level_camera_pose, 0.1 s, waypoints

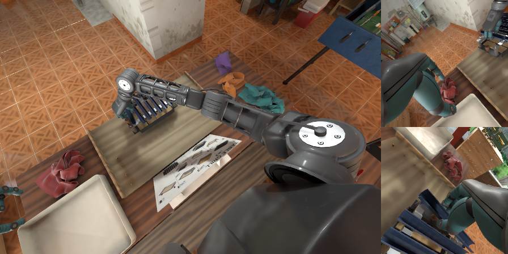R -316 636 334, -2 98 20, -78 11 -62, 15, tips 16 33 124, 23 62 125, 7 64 124, -10 43 56. L -445 405 -58, 0 100 0, 48 0 -88, 40, tips 15 -9 124, 15 -84 125, 7 -43 74, -10 -40 66. Base. Head -50 68. Camera 1660, 0 93 37, 100 0 0
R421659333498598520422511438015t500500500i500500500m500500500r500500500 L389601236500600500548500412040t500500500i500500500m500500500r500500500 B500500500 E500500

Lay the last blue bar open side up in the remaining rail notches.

R421661333492597525424510435001t502531486i498485495m499483492r500499500 L389601236500600501548501412039i499500500r500500499 B500501500 E503500
